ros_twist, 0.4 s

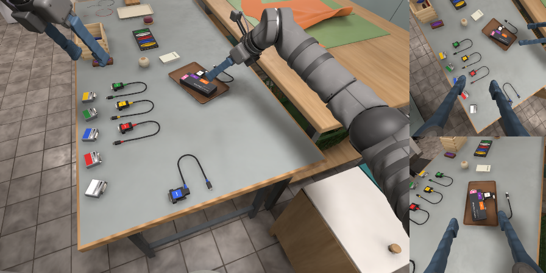R 755 0 141, 38 51 -77, 81 -59 1, 100. L 534 305 316, 36 -9 -93, -26 -97 0, 60. Camera 95 6 600, 62 5 -79, 7 -100 0

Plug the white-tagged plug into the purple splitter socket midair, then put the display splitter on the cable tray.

finished: true
